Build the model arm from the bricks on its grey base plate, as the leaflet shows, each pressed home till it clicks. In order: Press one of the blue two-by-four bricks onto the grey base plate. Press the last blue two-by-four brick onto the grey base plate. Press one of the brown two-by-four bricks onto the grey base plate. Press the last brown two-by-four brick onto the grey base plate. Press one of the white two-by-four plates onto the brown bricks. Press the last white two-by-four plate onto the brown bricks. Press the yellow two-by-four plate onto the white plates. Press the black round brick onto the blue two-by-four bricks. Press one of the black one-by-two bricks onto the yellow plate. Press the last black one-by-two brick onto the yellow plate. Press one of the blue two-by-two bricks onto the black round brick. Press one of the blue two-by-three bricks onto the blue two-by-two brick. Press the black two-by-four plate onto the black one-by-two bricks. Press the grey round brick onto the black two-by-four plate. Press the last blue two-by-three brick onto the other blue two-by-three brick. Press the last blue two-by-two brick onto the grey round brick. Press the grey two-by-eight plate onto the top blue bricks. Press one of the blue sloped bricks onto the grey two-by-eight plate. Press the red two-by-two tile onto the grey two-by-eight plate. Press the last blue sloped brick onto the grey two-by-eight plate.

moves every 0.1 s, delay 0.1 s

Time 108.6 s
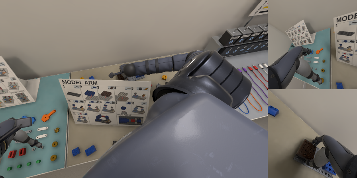C562 R483664362499600501467499594057t514512624i523584625m506584625r490543556l478542551e570594335 L406608261500600500573500431096t515512623i521394624m504394625r487393622l472396602e415618189 E454562

R500500499e499497503
R500502500e499498502
R501500501
R501498501
R501499500
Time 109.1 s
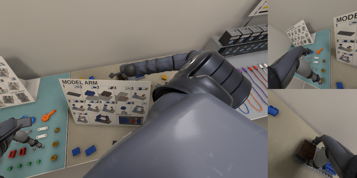C562 R483664362499600501467499594057t514512624i523584625m506584625r490543556l478542551e570593336 L406608261500600500573500431096t515512623i521394624m504394625r487393622l472396602e415618189 E454562

R501502500
R500500501
R499498501
R499500501
R500502500
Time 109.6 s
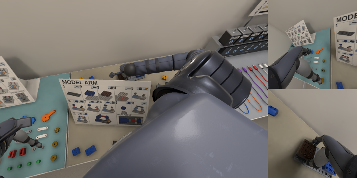C562 R483664363499600501467499594057t514512624i523584625m506584625r490543556l478542551e570593336 L406608261500600500573500431096t515512623i521394624m504394625r487393622l472396602e415618189 E454562

R500500499
R499498499
R499500500t505544486m499477494
R500502500
hold
